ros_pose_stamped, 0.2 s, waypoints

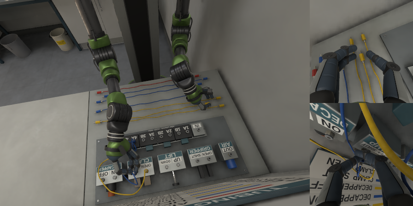R 751 -135 84, 67 25 -70, -58 76 -29, 0, tips 0 -5 142, 12 -7 142, -12 12 146. L 494 276 59, 4 74 -67, 89 -33 -31, 21, tips 0 20 145, 12 -18 146, -12 -19 146. Base. Camera 813 -20 707, -48 4 -87, 17 98 -5
right_pose: {position: {x: 0.7508, y: -0.1345, z: 0.0838}, orientation: {x: -0.346, y: 0.854, z: -0.010, w: 0.388}}
right_gripper: {position: 0.0000}
right_thumb: {thumb_x: 0.0000, thumb_y: -0.0046, thumb_z: 0.1418}
right_index: {index_x: 0.0115, index_y: -0.0071, index_z: 0.1418}
right_middle: {middle_x: -0.0115, middle_y: 0.0115, middle_z: 0.1462}
left_pose: {position: {x: 0.4936, y: 0.2759, z: 0.0594}, orientation: {x: -0.781, y: -0.474, z: -0.230, w: 0.336}}
left_gripper: {position: 0.0213}
left_thumb: {thumb_x: 0.0000, thumb_y: 0.0199, thumb_z: 0.1454}
left_index: {index_x: 0.0115, index_y: -0.0184, index_z: 0.1464}
left_middle: {middle_x: -0.0115, middle_y: -0.0186, middle_z: 0.1465}
base: {forward: 0.0000, left: 0.0000, turn_left: 0.000}

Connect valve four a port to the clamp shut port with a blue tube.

right_pose: {position: {x: 0.7504, y: -0.1346, z: 0.0838}, orientation: {x: -0.346, y: 0.855, z: -0.010, w: 0.386}}
right_thumb: {thumb_x: 0.0000, thumb_y: 0.0034, thumb_z: 0.1379}
right_index: {index_x: 0.0115, index_y: -0.0121, index_z: 0.1388}
right_middle: {middle_x: -0.0115, middle_y: 0.0025, middle_z: 0.1433}
left_pose: {position: {x: 0.4936, y: 0.2759, z: 0.0593}, orientation: {x: -0.781, y: -0.474, z: -0.230, w: 0.336}}
left_gripper: {position: 0.0215}
left_thumb: {thumb_x: 0.0000, thumb_y: 0.0198, thumb_z: 0.1454}
left_index: {index_x: 0.0115, index_y: -0.0185, index_z: 0.1464}
left_middle: {middle_x: -0.0115, middle_y: -0.0185, middle_z: 0.1465}
base: {forward: 0.0002, left: 0.0000, turn_left: 0.000}
